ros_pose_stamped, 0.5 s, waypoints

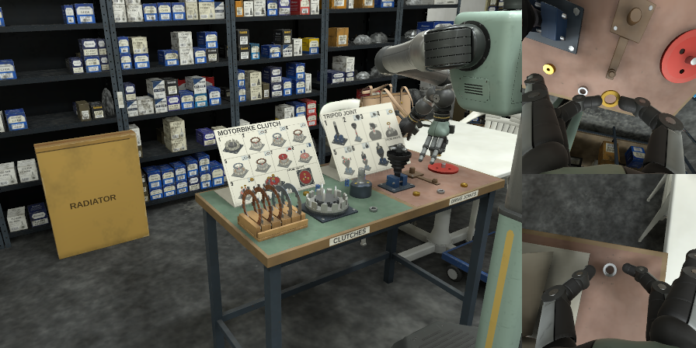R 763 -324 63, 55 15 -82, 26 -97 0, 40, tips 0 -30 145, 23 103 129, 0 28 146, -23 101 131. L 374 -160 124, 0 -2 -100, 26 -96 2, 21, tips 0 22 129, 23 -94 137, 0 -17 130, -23 -94 137. Base. Camera -724 1240 678, 82 -45 -35, -49 -87 -3
right_pose: {position: {x: 0.7634, y: -0.3240, z: 0.0628}, orientation: {x: -0.945, y: -0.125, z: -0.299, w: 0.042}}
right_gripper: {position: 0.0396}
right_thumb: {thumb_x: 0.0000, thumb_y: -0.0296, thumb_z: 0.1449}
right_index: {index_x: 0.0230, index_y: 0.1031, index_z: 0.1285}
right_middle: {middle_x: 0.0000, middle_y: 0.0278, middle_z: 0.1462}
right_ring: {ring_x: -0.0230, ring_y: 0.1007, ring_z: 0.1310}
left_pose: {position: {x: 0.3740, y: -0.1597, z: 0.1235}, orientation: {x: 0.991, y: 0.133, z: 0.001, w: 0.008}}
left_gripper: {position: 0.0207}
left_thumb: {thumb_x: 0.0000, thumb_y: 0.0218, thumb_z: 0.1291}
left_index: {index_x: 0.0230, index_y: -0.0939, index_z: 0.1366}
left_middle: {middle_x: 0.0000, middle_y: -0.0166, middle_z: 0.1304}
left_ring: {ring_x: -0.0230, ring_y: -0.0939, ring_z: 0.1365}
base: {forward: 0.0000, left: 0.0000, turn_left: 0.000}

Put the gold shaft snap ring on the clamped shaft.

right_pose: {position: {x: 0.7631, y: -0.3243, z: 0.0631}, orientation: {x: -0.945, y: -0.124, z: -0.299, w: 0.041}}
right_gripper: {position: 0.0397}
right_thumb: {thumb_x: 0.0000, thumb_y: -0.0295, thumb_z: 0.1450}
right_index: {index_x: 0.0230, index_y: 0.1036, index_z: 0.1289}
right_middle: {middle_x: 0.0000, middle_y: 0.0281, middle_z: 0.1462}
right_ring: {ring_x: -0.0230, ring_y: 0.1028, ring_z: 0.1290}
left_pose: {position: {x: 0.3639, y: -0.0853, z: 0.2054}, orientation: {x: 0.997, y: -0.076, z: -0.003, w: 0.003}}
left_gripper: {position: 0.0061}
left_thumb: {thumb_x: 0.0000, thumb_y: 0.0189, thumb_z: 0.1273}
left_index: {index_x: 0.0230, index_y: -0.0937, index_z: 0.1370}
left_middle: {middle_x: 0.0000, middle_y: -0.0135, middle_z: 0.1288}
left_ring: {ring_x: -0.0230, ring_y: -0.0937, ring_z: 0.1369}
base: {forward: 0.0000, left: -0.0001, turn_left: 0.000}
